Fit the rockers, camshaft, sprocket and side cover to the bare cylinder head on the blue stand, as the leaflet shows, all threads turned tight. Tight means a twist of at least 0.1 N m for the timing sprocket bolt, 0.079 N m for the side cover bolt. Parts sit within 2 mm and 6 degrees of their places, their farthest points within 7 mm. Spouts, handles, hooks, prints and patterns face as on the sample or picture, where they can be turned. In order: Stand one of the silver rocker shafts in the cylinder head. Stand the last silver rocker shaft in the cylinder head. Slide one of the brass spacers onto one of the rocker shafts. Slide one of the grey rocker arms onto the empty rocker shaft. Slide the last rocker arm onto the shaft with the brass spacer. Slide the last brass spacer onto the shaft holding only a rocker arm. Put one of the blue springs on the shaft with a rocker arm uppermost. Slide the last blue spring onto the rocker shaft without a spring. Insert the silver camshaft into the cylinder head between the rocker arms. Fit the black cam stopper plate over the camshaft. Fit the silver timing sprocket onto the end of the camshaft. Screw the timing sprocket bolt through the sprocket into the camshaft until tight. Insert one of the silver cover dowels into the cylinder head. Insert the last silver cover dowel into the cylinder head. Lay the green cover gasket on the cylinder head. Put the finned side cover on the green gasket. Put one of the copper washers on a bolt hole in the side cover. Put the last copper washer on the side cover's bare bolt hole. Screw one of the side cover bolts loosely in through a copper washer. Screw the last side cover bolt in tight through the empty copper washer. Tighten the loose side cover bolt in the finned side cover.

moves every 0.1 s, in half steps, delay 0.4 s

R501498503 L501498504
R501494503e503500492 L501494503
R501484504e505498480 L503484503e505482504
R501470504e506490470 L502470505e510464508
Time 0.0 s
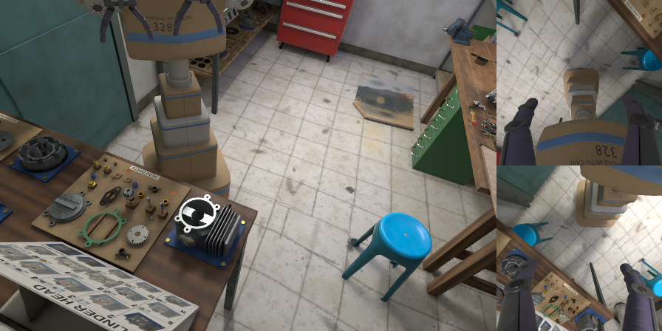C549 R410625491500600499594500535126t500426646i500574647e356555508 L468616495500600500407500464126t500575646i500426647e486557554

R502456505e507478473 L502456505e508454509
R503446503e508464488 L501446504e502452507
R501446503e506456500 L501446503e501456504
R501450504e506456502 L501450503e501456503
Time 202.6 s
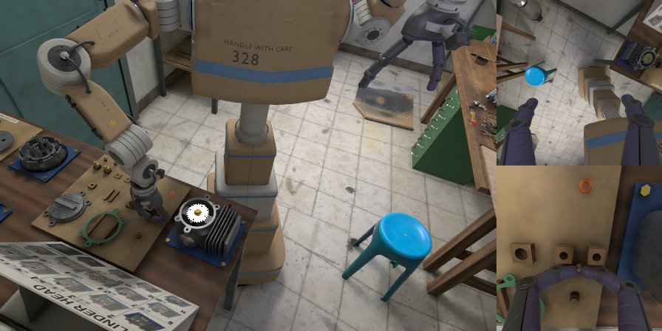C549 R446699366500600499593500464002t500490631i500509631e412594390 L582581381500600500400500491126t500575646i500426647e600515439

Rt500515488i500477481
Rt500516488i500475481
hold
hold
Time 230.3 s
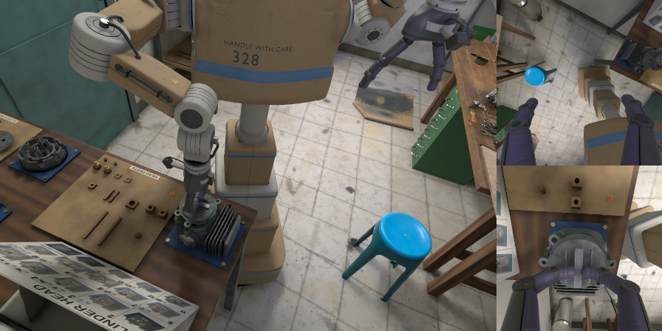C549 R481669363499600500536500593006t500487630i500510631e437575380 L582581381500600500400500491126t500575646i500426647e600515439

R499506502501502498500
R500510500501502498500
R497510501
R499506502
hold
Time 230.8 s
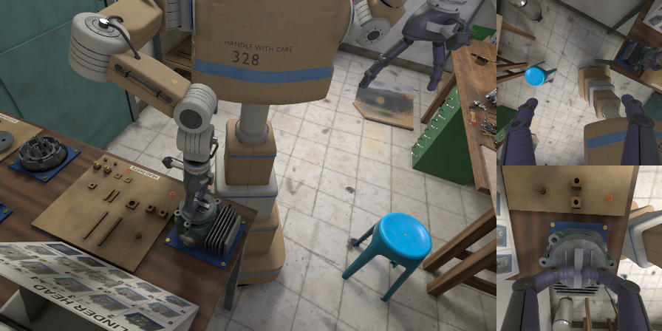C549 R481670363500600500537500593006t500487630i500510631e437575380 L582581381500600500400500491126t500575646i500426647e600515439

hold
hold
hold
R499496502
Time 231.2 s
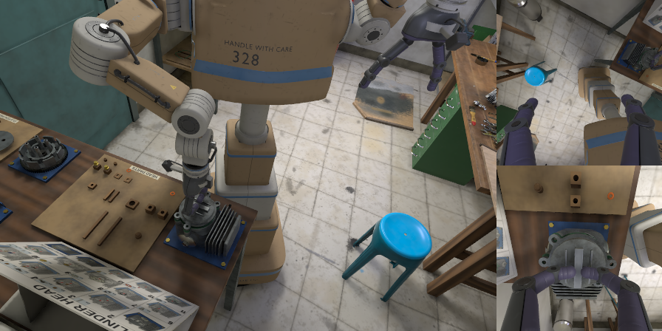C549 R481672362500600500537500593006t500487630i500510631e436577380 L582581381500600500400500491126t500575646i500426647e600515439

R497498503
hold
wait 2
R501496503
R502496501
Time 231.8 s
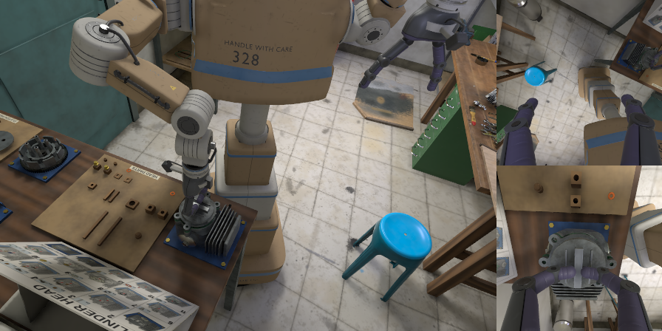C549 R480673362500600500537500593006t500487630i500510631e436577380 L582581381500600500400500491126t500575646i500426647e600515439

hold
R501496503
hold
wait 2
R499498502
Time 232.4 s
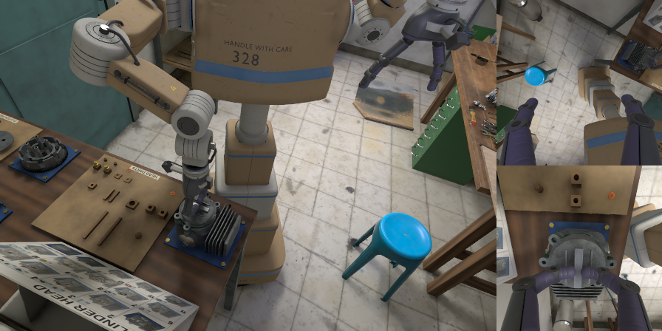C549 R481673362500600500537500593006t500487630i500510631e436578380 L582581381500600500400500491126t500575646i500426647e600515439

R499502504
R499504504
R499504502
R499502502
R499502502
R501500503501500498500
hold
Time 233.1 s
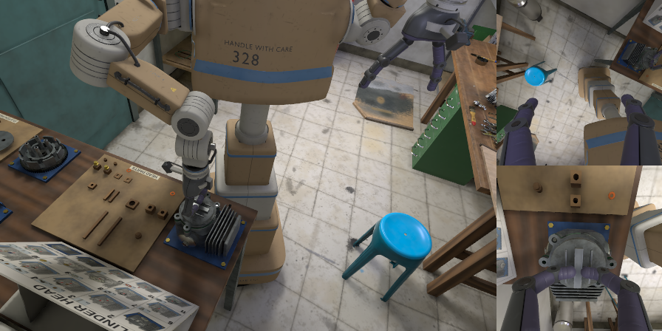C549 R481674362500600500537500593006t500487630i500510631e436578380 L582581381500600500400500491126t500575646i500426647e600515439

hold
R501500503t500506497i500491496
Rt500499500i500499500
Rt500498500i500502500
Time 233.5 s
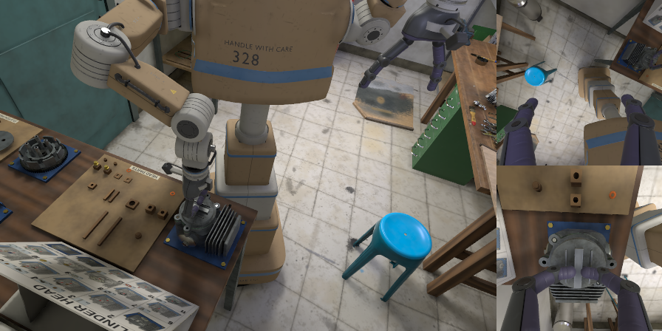C549 R481674362501600500537499593006t500487630i500510631e436579380 L582581381500600500400500491126t500575646i500426647e600515439

Rt500496500i500505500
Rt500492501i500510500
Rt500496500i500508500
Ri500504499
Rt500501499
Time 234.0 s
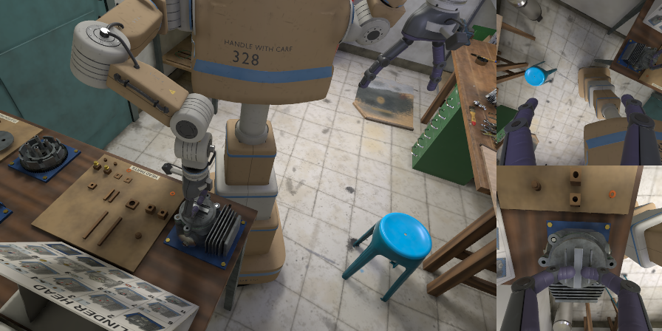C549 R481675362501600501537499593008t500486630i500510631e436579380 L582581381500600500400500491126t500575646i500426647e600515439

hold
hold
R499490502
R499476504
R499468504
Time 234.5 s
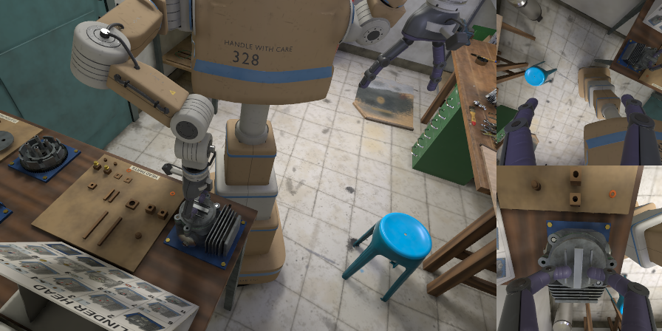C549 R481675362501600501537499593020t500481630i500518630e436579380 L582581381500600500400500491126t500575646i500426647e600515439

R501468503
R501476503
hold
R499494502
hold
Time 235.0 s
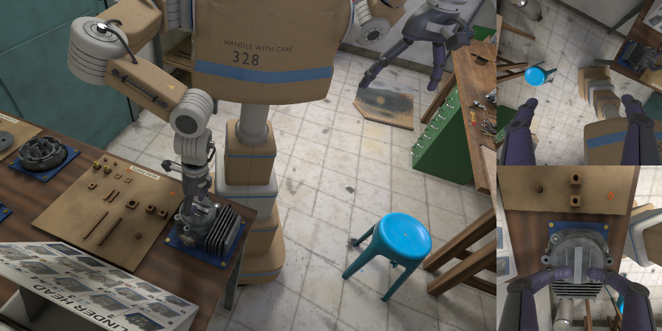C549 R481671362501600500537499593020t500481630i500518630e435577380 L582581381500600500400500491126t500575646i500426647e600515439

hold
R498484506500502500500t500498500i500502500
R494474513500506500500
R476484532499516502500
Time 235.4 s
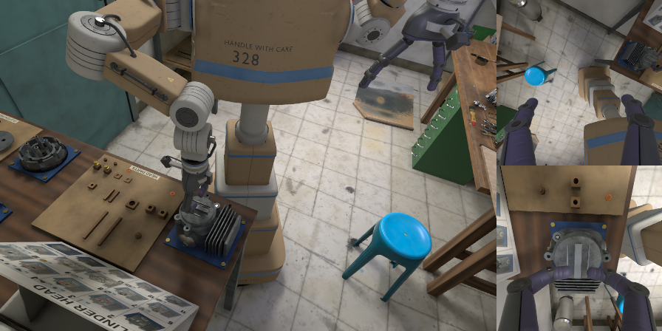C549 R481668362501600501537499593020t500481630i500518630e435575380 L582581381500600500400500491126t500575646i500426647e600515439

R458504553499526502500
R450516565500534500500
R447518568500536500500e443512518
R447518567502534501500
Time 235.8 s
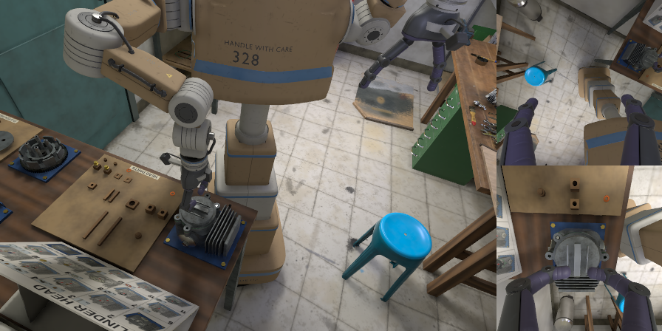C549 R480666363501600501539499592023t500480630i500519630e434574381 L582581381500600500400500491126t500575646i500426647e600515439

R447520567502536501500
R454532560499536502500
R461546552499534502500
R472562537502534501500
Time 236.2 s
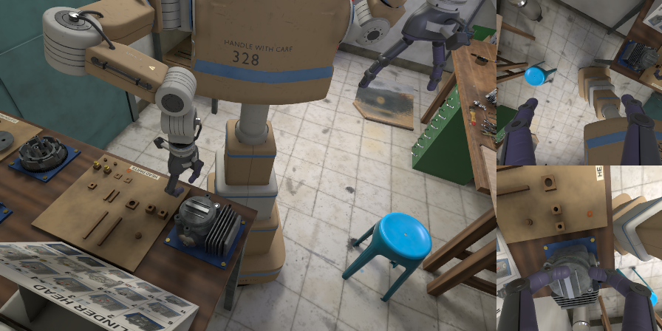C549 R470668375501600499558500581024t500479630i500520631e423576384 L582581381500600500400500491126t500575646i500426647e600515439

R481572525502534501500
R488572517499532502500
R491564514497528501500
R495550509497518501500
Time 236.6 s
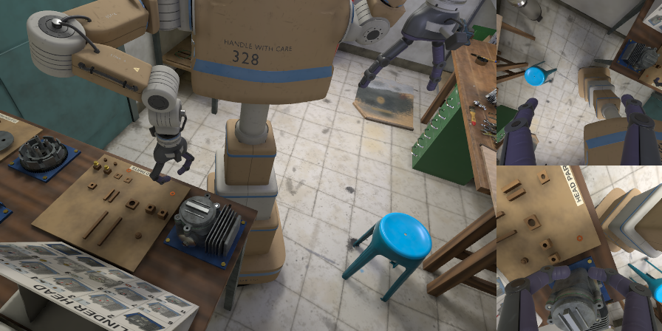C549 R460676387500600499577500564024t500479630i500520631e413581388 L582581381500600500400500491126t500575646i500426647e600515438

R499532504500510500500e502518501
R501514503
hold
hold
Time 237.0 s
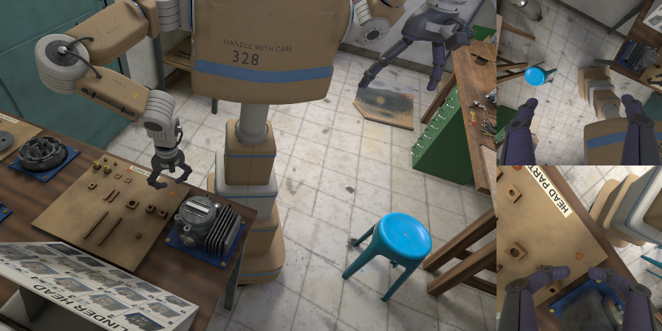C549 R457691391500600500590500544024t500479630i500520631e412593390 L582581381500600500400500491126t500575646i500426647e600515438

hold
hold
R504510501498500499500
R504524501
R502528501
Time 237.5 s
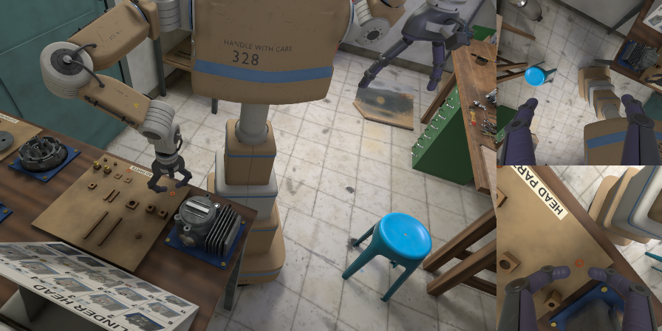C549 R457696391500600500592500540024t500479630i500520631e412596390 L582581381500600500400500491126t500575646i500426647e600515438

R501522503
R501512503
hold
hold
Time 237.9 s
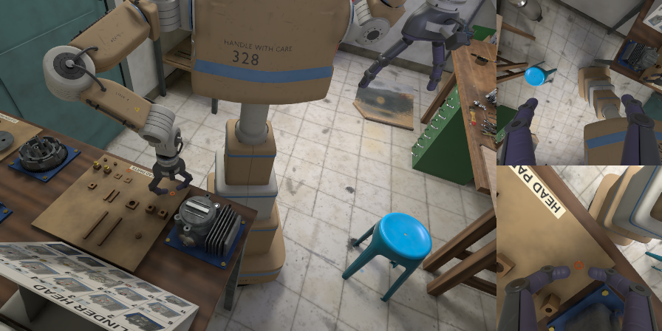C549 R457699391500600499592500540024t500479630i500520631e413598390 L582581381500600500400500491126t500575646i500426647e600515438

Rt500506500i500495500
hold
hold
R501500503t500503500i500495500
hold
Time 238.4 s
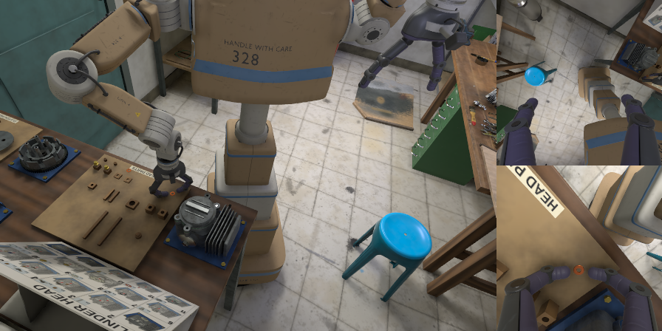C549 R457702391500600499592500540024t500479630i500520630e413600391 L582581381500600500400500491126t500575646i500426647e600515438

R501498503t500502501i500496501
Rt500499500i500499500
Rt500501499i500497498
Rt500503497i500494496
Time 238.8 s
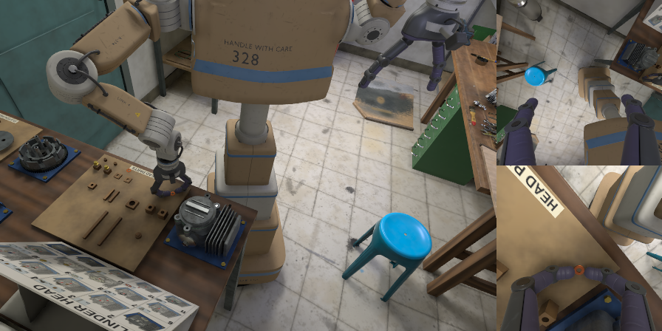C549 R457702391500600499592500540011t500486629i500514630e413600391 L582581381500600500400500491126t500575646i500426647e600515438

hold
Rt500504498i500493497
hold
hold
R499500502
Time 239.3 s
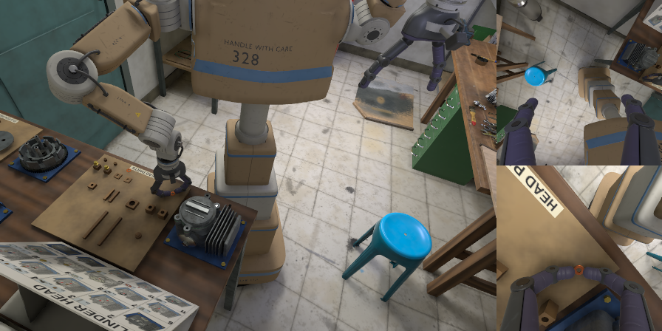C549 R457702391500600499592500540010t500486629i500513630e413600391 L582581381500600500400500491126t500575646i500426647e600515438

hold
hold
R499498502
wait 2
R501482503500502500500
R504462501500504500500
R512438496500512500500
R520418492500518500500
R524402491499522502500
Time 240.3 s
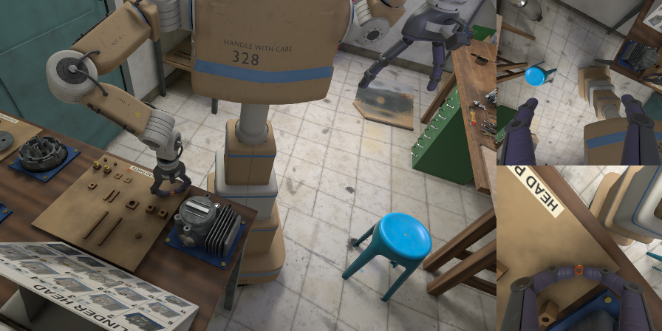C549 R457702391500600499592500540010t500486630i500513630e413600391 L582581381500600500400500491126t500575646i500426647e600515438

R529402489501524503500e524430479
R545414480502524501500e545426475 Le499502496
R564436469502524501500e563438471
R579460460500524500500e578460470
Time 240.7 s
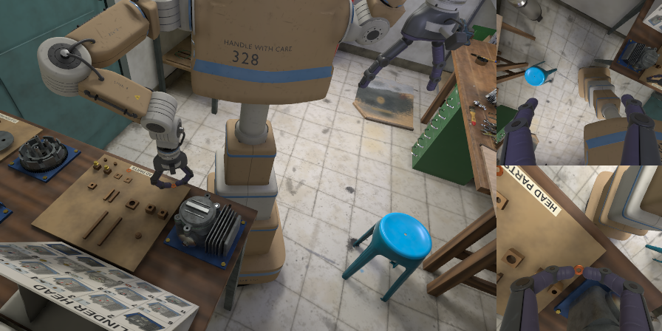C549 R460688390501600499595500531010t500486630i500512630e413593389 L582581381500600500400500491126t500575646i500426647e600515438

R588478454500524500500
R580492458500520500500
R564500469500516500500
R535512485500512500500
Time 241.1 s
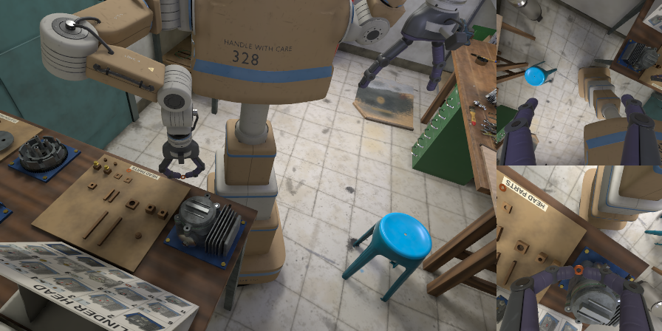C549 R470672384500600499599500513010t500486630i500512630e421579384 L582581381500600500400500491126t500575646i500426647e600515438

R512522496
R499516502499502497500
hold
hold
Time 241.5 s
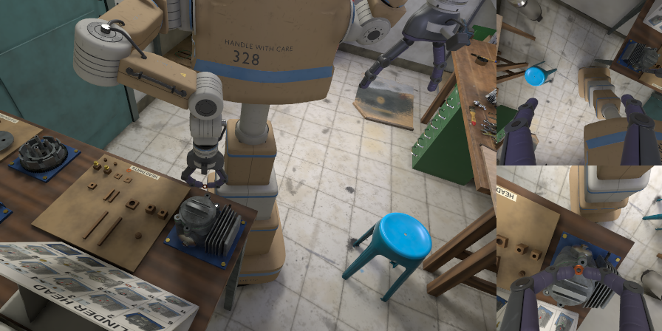C549 R485671376499600500600501499010t500486630i500512630e437577380 L582581381500600500400500491126t500575646i500426647e600515438

hold
R500508500
R503518499497500501500
R500520500
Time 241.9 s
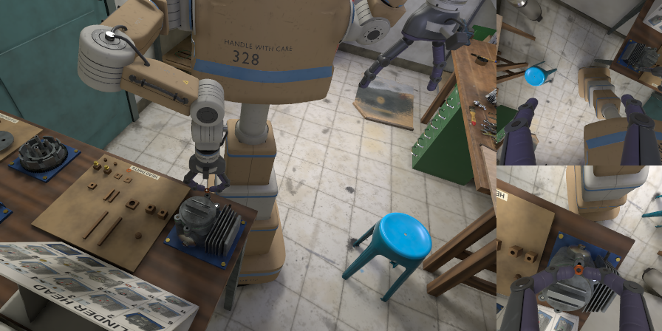C549 R486674376500600500600500497010t500486630i500512630e439580379 L582581381500600500400500491126t500575646i500426647e600515438

R499518502
hold
hold
hold
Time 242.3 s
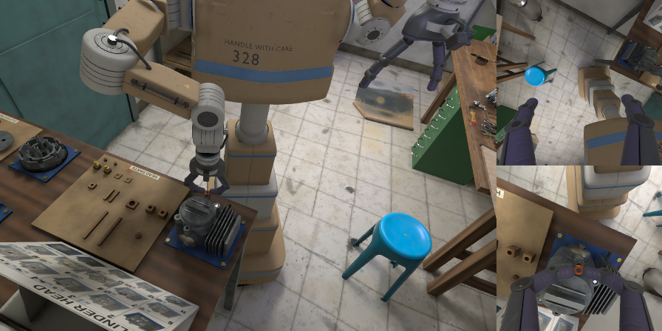C549 R486677375500600499600500497010t500486630i500512630e439582379 L582581381500600500400500491126t500575646i500426647e600515438

R501500503
R501502503
R501502504
hold
hold
